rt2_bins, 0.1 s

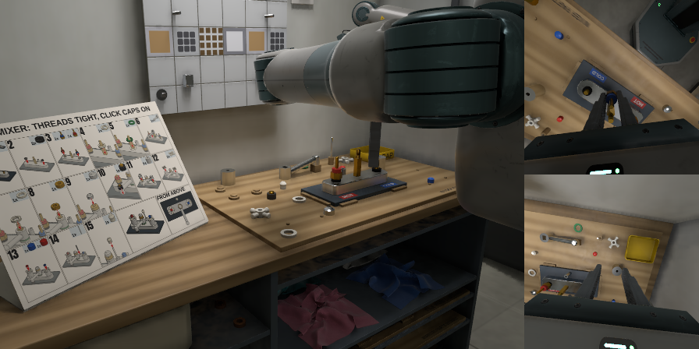R 758 -327 208, 0 0 -100, 5 -100 0, 49. L 557 -184 98, -1 0 -100, -72 69 1, 25. Base. Camera -225 639 398, 81 -50 -29, -53 -85 0

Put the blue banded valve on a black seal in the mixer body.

0 128 128 128 128 128 128 158 134 120 128 128 128 152 254 128 128 128
